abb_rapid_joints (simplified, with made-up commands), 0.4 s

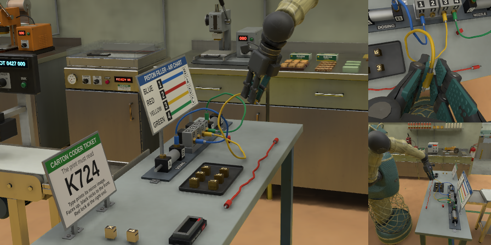R joints 137 21 62 120 -80 -70 -71, 624 25 219, 41 -13 -90, -32 -95 -1, 13. Torso joints 537. Camera -44 1609 617, 48 -84 -27, -87 -49 -3
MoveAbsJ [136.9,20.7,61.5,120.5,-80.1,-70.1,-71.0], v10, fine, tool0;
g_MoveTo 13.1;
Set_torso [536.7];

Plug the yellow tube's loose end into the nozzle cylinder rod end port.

MoveAbsJ [139.5,34.2,56.0,130.7,-96.2,-64.6,-82.9], v300, fine, tool0;
g_MoveTo 0.0;
